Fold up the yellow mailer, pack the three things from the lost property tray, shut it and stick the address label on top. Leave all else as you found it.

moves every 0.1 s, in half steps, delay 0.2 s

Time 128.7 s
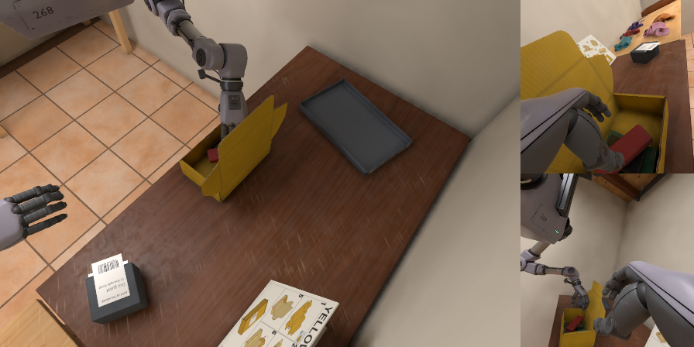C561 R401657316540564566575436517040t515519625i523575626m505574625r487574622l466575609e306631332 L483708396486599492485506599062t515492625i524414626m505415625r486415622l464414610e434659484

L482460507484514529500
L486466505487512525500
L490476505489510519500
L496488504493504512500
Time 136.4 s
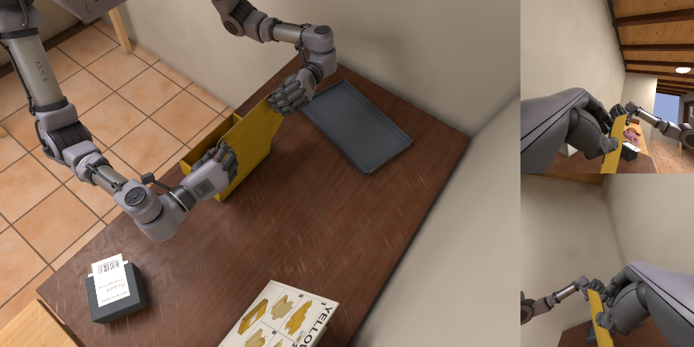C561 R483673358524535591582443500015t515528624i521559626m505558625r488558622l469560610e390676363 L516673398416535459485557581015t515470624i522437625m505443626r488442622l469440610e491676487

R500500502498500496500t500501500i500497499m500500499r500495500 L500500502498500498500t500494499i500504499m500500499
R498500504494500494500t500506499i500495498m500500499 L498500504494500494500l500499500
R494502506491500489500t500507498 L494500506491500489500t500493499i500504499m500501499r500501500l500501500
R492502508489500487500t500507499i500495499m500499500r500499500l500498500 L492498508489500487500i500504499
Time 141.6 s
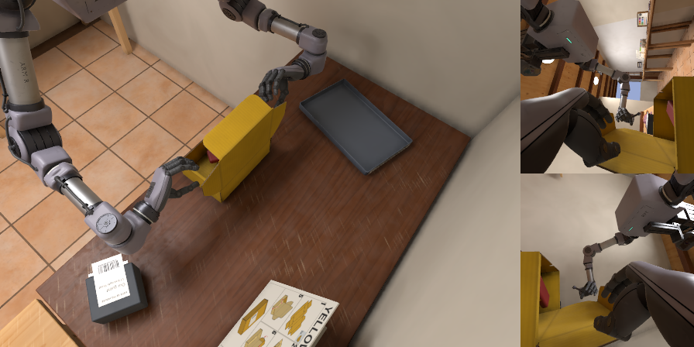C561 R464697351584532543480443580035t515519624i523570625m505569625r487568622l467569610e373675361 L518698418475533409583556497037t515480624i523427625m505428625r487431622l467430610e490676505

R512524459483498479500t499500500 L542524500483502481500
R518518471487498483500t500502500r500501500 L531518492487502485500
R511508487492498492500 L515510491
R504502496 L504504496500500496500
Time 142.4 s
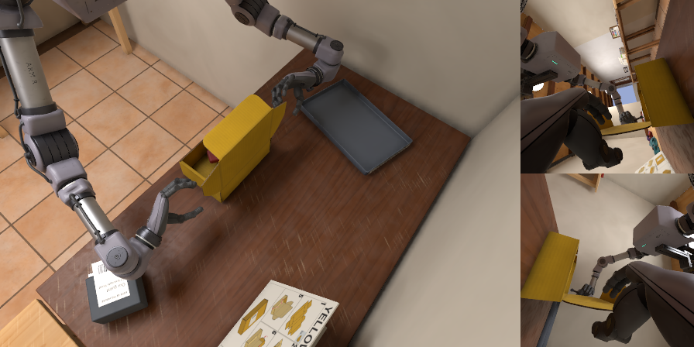C561 R465705340589519541468463587050t515514624i523579625m505579625r486580622l465580610e386671355 L530705419477520405592537486050t515486624i523421625m505421625r486421622l465420610e499671494

hold
hold
hold
L500500498
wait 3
R518500509500498500500t500504500i500497500m500497500r500496500l500498500 L487500489500496500500t500495500i500503500m500503500r500504500l500502500
R535500518500494500500t500505500i500495500m500496500r500495500l501497500 L473500478500494500500t500494500i500505500m500505500r500505500l501504500
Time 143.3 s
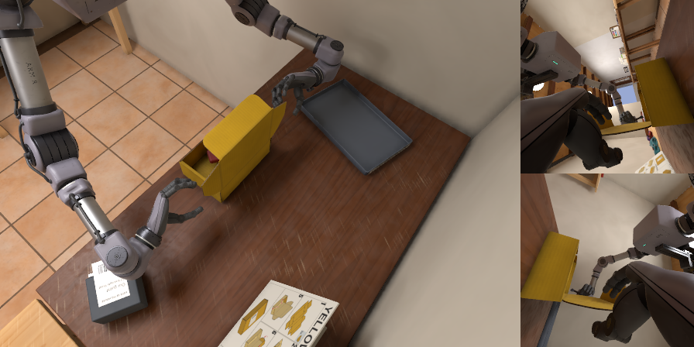C561 R465705340589519541468463587050t515514624i523579625m505579625r486580622l465580610e386671355 L530705419477520405592537486050t515486624i523421625m505421625r486421622l465420610e500671494

R537500526t500505500m500496500r500495500l501497500 L472500472500496500500t500494500r500505500
R532498528t500504500i500495500m500496500r500495500l501497500 L478498469t500496500i500504500m500505500r501506500l501504500
R523500523t500504500i500495500m500496500r500495500l501497500 L484500471t500496500i500504500m500505500r501506500l501504500
R519500517t500504500i500495500m500496500r500495500l501497500 L487500477t500496500i500504500m500505500r501506500
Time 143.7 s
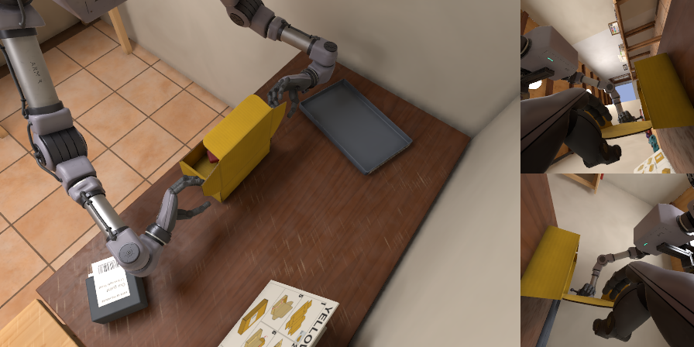C561 R471705344588519544466462586042t515518624i523575625m505575625r487575622l466577610e391671356 L526705415480520404592537488041t515481624i523425625m505425625r487425622l466423610e495674495

R513500513t500504500i500495500m500496500r500495500l501496500 L491500483t500496500i500504500m500505500r501506500l501504500
R506500506t500504500i500495500m500496500r500495500 L496500494t500496500i500504500m500505500r501506500l501504500
Rt500504500i500495500m500496500r500499500l501496500 L498500498t500496500i500504500m500505500r501506500l501504500
R500500502t500504500i500495500m500496500r500501500l501496500 L498500500t500496500i500504500m500505500r501506500l501505500
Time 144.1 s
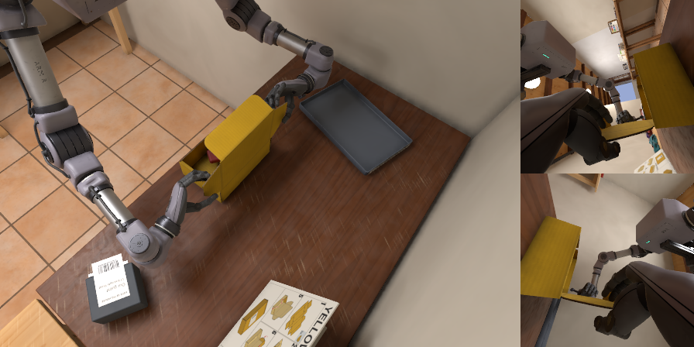C561 R476705348588519543466463586032t515523624i522570625m505571625r487569622l466574610e393673359 L523705410480520404592537488031t515476624i523430625m505431625r487432622l467427610e493675492

Rt500504500i500495500m500496500l501496500 Lt500495500i500504500m500505500r501506500l501505500
Rt500504500i499495500m500496500l501495500 Lt500501500i500504500m500505500r500502499l501505500
Rt500505500i499495500m500496500l501494500 L498500500i500504500m500505500l501506500
R498500500t500504500i499494500m500496500l501494500 Li500504500m500505500r500500499l501506500
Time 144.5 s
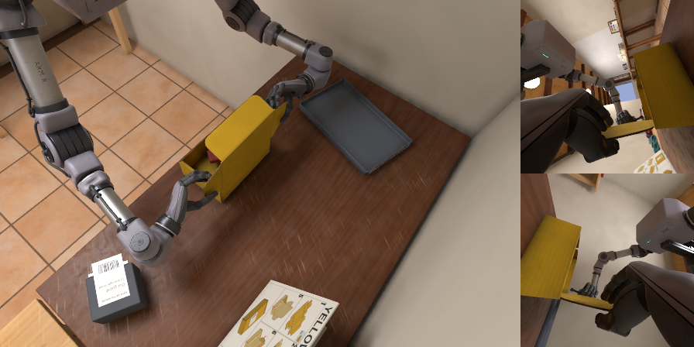C561 R476705348588519543466463586023t515527624i522563625m505566625r487569622l467569610e392673359 L522705410480520404592537488022t515473625i522434625m505437625r488439623l468433610e493676492

R498500502t500504500i499494500m500496500l500499500 L498500502i500504500m500505500l501506500
R498500502t500499500i499494500m500496501 L498500502i500504500m500505500l501506500
R496500504i499494500m500496501 L496500502t500499500i500504500m500505500l501507500
R496500506m500495500 L494500504500498500500i500504500m500505500l500501499
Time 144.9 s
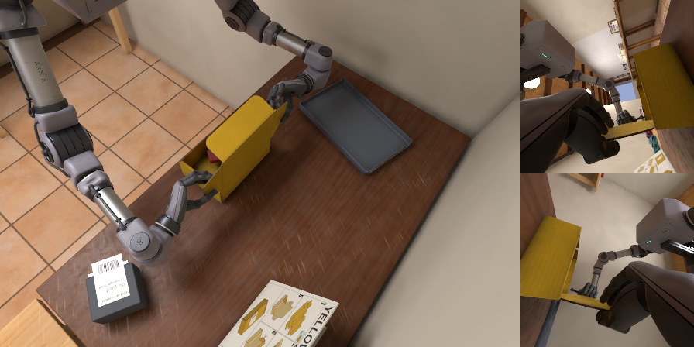C561 R475705348588519543466463586013t515531625i521557626m505561625r487569622l468565610e392673360 L522705410480520404592537488019t515475625i522439625m505443625r488439621l469440610e492676493

R494500508498504502500m500494499 L492500506502494500500i500504500
R491500510496510504500m500494499 L490500505504490498500i500504500
R491500514496514504500t500504499i500497499m500499499r500499500l500498499 L486500505506486496500i500505500
R491498516496518504500t501510498i500495498m500499499 L482500505506482496500t500495500l500499500
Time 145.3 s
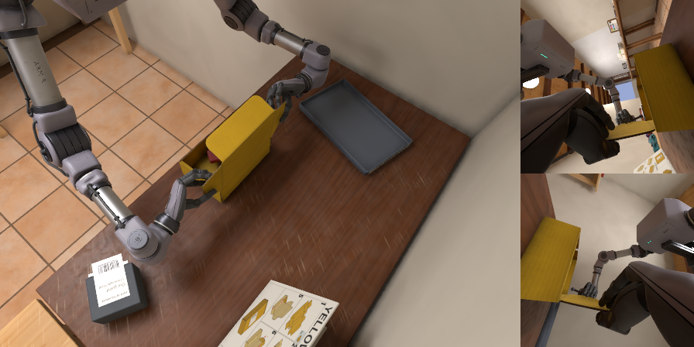C561 R475704349588520542467463587010t515529625i521551626m505556626r487569622l468565610e390674361 L521705410482520404592537490015t515476625i521444625m505449625r488439621l470442609e490677495

R493498518494520506500t501516496i499492497m500499499r500498499 L480498503506480494500t501490498i500501499m500502499
R493498520492524508500t501515496m500497499r500498499 L478498501508476494500t501484497i500503498m500503499r500501500
R497498522492528508500i499494497m500496498l500501500 L478498499508472492500t501482496i500504498m500504498
R497498524490528507500i499493497m500496498 L476498497510472493500t501487497m500505498
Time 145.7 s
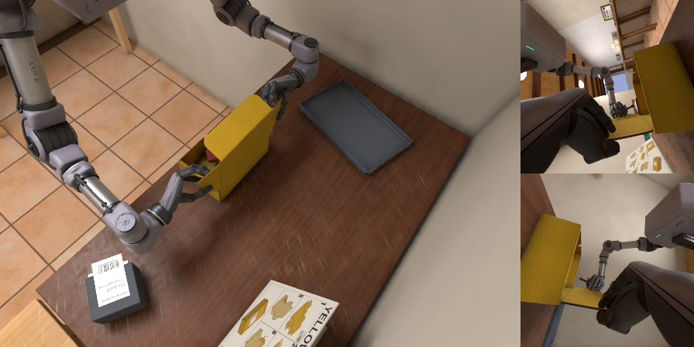C561 R473705352592525530479466592004t515533624i520548625m505555625r487568622l468563609e378677366 L518705411495526404594534504010t515475625i521448625m505449625r488439621l469441609e483679504

R501498526490528507500m500497499 L474498493510472493500t501488497i500503499m500506497r500502500
R505498526490530507500t502513496i500495498 L475498489509470490500t501488497m500506498
R506498528490528505500m500500501 L477498487508472492500i500502500
R510498529492526506500m500499500 L477498485508474492500i500501500r500502499
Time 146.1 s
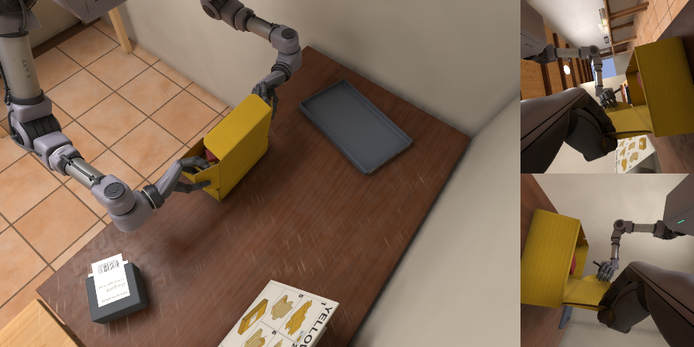C561 R472704356594533508501473596001t514533624i520545624m505552623r487567621l468564609e365679375 L514705411516533407593527526002t515469624i520452623m505451624r488441621l469441609e471680513

R515498525492526506500 L479498481508474492500
R517500523492524508500 L483498479508476494500i500501499
R517500521492522508500t502511497 L485498479508476494500i500502499
R517500517492522506500 L489498479508478494500
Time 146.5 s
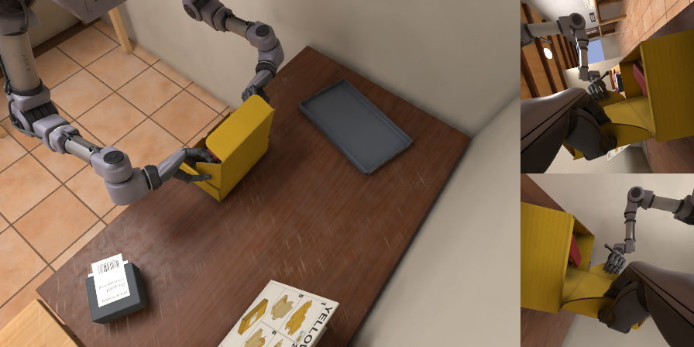C561 R474704360592537486522480596000t515534624i520547624m505551624r487567621l468564609e360682389 L510705408536538415587519546000t515467624i520453623m505452625r488443621l469441609e454683512

R515500513494516504500i499492497 L491500479506484494500
R515500511498510502500 L495500484504490496500i500504498
Rm500501500
R506502504500500502500
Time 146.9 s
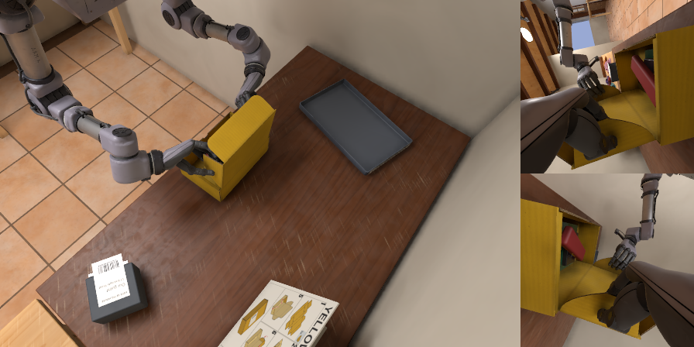C561 R476704363587540471537487592001t515533624i520548625m505550624r487567621l468564609e365684405 L508704405551540424579513560000t515467624i521451624m505453625r488443621l469441609e439684502

Rt501514496i500495498 L498500496
hold
hold
R502504506500498498500 L494502502498500500500
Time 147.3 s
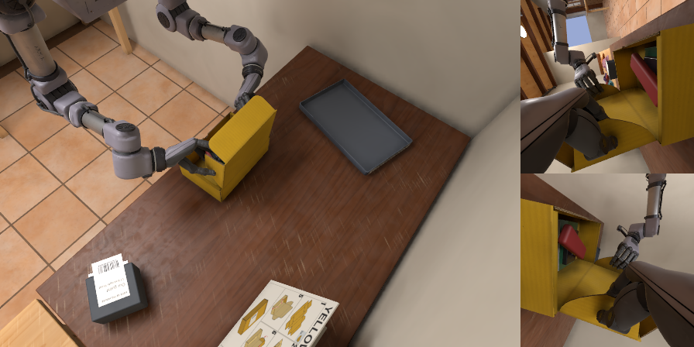C561 R477704363585541468540488591002t515532624i520546624m505551624r487567621l468564609e367684408 L508704404553541426578511562001t515468624i521451623m505453624r488443621l469441609e437684500

R497508512498496496500 L488506507496500498500
R489514517496496496500 L479514513496500496500
R481520521496498494500 L475520515496500494500
R477526523496498494500 L471526518494502494500
